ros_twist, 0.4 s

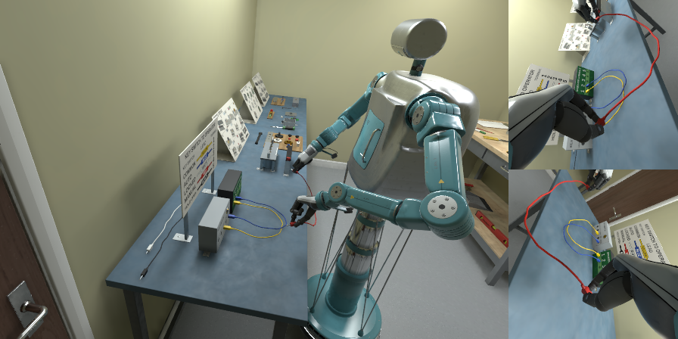R 353 -146 138, 37 -21 -90, 62 78 7, 0, tips 15 37 124, 16 59 125, 6 45 65. L 366 254 137, 38 18 -91, -56 83 -7, 1, tips 14 -35 124, 16 -56 126, 7 -45 65. Base. Camera 473 1061 770, 6 -88 -48, -99 -11 8

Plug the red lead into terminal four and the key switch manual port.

right_twist: {linear: {x: 0.000, y: 0.000, z: 0.000}, angular: {x: 0.00, y: 0.00, z: 0.00}}
right_gripper: {position: 0.000}
right_thumb: {thumb_x: 0.000, thumb_y: 0.000, thumb_z: 0.000}
right_index: {index_x: 0.000, index_y: 0.000, index_z: 0.000}
right_middle: {middle_x: 0.000, middle_y: 0.000, middle_z: 0.000}
left_twist: {linear: {x: 0.000, y: 0.000, z: 0.000}, angular: {x: 0.00, y: 0.00, z: 0.00}}
left_gripper: {position: 0.000}
left_thumb: {thumb_x: 0.000, thumb_y: 0.000, thumb_z: 0.000}
left_index: {index_x: 0.000, index_y: 0.000, index_z: 0.000}
left_middle: {middle_x: 0.000, middle_y: 0.000, middle_z: 0.000}
cmd_vel: {linear: {x: 0.209, y: 0.162}, angular: {z: -0.005}}
